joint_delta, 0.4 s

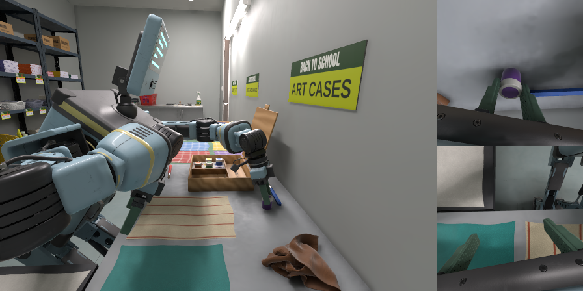R joints 141 66 -92 140 -53 107 -118, 264 -285 90, -43 -14 -89, -29 96 -1, 110. L joints 128 -2 -89 59 79 -80 44, 652 -60 38, 29 -9 -95, 30 95 0, 34. Torso joints 274. Base. Camera 502 -790 398, -3 97 -23, 100 3 2

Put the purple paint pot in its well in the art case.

L527495523489513469490497 B500500500
